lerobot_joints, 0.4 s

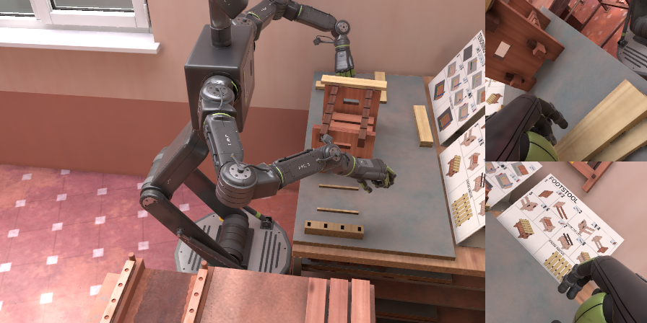R joints 79 73 -93 118 34 -35 57, 519 -260 940, 33 10 -94, 90 27 34, 35, tips 15 22 124, 24 72 125, 7 72 125, -10 40 66, -22 39 59. L joints 74 78 -98 73 137 -66 -120, 420 467 835, 24 -1 -97, 3 100 0, 37, tips 15 -11 124, 15 -83 125, 6 -43 74, -10 -40 66, -21 -39 60. Torso joints 410. Base. Camera 344 -1376 1972, -15 74 -65, 99 16 -4
{"right_j1.pos": 78.8, "right_j2.pos": 72.8, "right_j3.pos": -93.1, "right_j4.pos": 118.1, "right_j5.pos": 34.4, "right_j6.pos": -35.2, "right_j7.pos": 57.2, "right_grip.pos": 36, "right_thumb_x.pos": 14.7, "right_thumb_y.pos": 22.2, "right_thumb_z.pos": 124.0, "right_index_x.pos": 23.9, "right_index_y.pos": 72.2, "right_index_z.pos": 125.5, "right_middle_x.pos": 6.6, "right_middle_y.pos": 71.9, "right_middle_z.pos": 124.8, "right_ring_x.pos": -9.8, "right_ring_y.pos": 39.9, "right_ring_z.pos": 65.8, "right_little_x.pos": -21.7, "right_little_y.pos": 39.1, "right_little_z.pos": 59.3, "left_j1.pos": 74.4, "left_j2.pos": 77.8, "left_j3.pos": -97.8, "left_j4.pos": 72.6, "left_j5.pos": 136.8, "left_j6.pos": -65.9, "left_j7.pos": -119.8, "left_grip.pos": 38, "left_thumb_x.pos": 14.9, "left_thumb_y.pos": -11.0, "left_thumb_z.pos": 124.5, "left_index_x.pos": 15.4, "left_index_y.pos": -82.6, "left_index_z.pos": 125.4, "left_middle_x.pos": 6.0, "left_middle_y.pos": -43.2, "left_middle_z.pos": 73.9, "left_ring_x.pos": -9.9, "left_ring_y.pos": -40.0, "left_ring_z.pos": 65.8, "left_little_x.pos": -21.0, "left_little_y.pos": -39.3, "left_little_z.pos": 59.6, "t1.pos": 409.5, "forward.pos": 0.0, "left.pos": 0.0, "turn_left.pos": 0.0}

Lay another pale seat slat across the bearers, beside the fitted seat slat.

{"right_j1.pos": 78.8, "right_j2.pos": 72.8, "right_j3.pos": -93.1, "right_j4.pos": 118.1, "right_j5.pos": 34.4, "right_j6.pos": -35.2, "right_j7.pos": 57.2, "right_grip.pos": 36, "right_thumb_x.pos": 14.8, "right_thumb_y.pos": 22.3, "right_thumb_z.pos": 124.1, "right_index_x.pos": 23.8, "right_index_y.pos": 72.7, "right_index_z.pos": 125.5, "right_middle_x.pos": 6.6, "right_middle_y.pos": 72.0, "right_middle_z.pos": 124.8, "right_ring_x.pos": -9.8, "right_ring_y.pos": 39.9, "right_ring_z.pos": 65.4, "right_little_x.pos": -21.3, "right_little_y.pos": 39.1, "right_little_z.pos": 58.7, "left_j1.pos": 73.3, "left_j2.pos": 77.2, "left_j3.pos": -97.8, "left_j4.pos": 71.9, "left_j5.pos": 137.4, "left_j6.pos": -65.2, "left_j7.pos": -120.8, "left_grip.pos": 39, "left_thumb_x.pos": 15.6, "left_thumb_y.pos": -10.5, "left_thumb_z.pos": 124.5, "left_index_x.pos": 15.4, "left_index_y.pos": -82.5, "left_index_z.pos": 125.4, "left_middle_x.pos": 6.1, "left_middle_y.pos": -43.4, "left_middle_z.pos": 73.6, "left_ring_x.pos": -10.0, "left_ring_y.pos": -40.1, "left_ring_z.pos": 65.2, "left_little_x.pos": -21.4, "left_little_y.pos": -39.3, "left_little_z.pos": 59.0, "t1.pos": 409.5, "forward.pos": -0.1, "left.pos": 0.0, "turn_left.pos": 0.0}
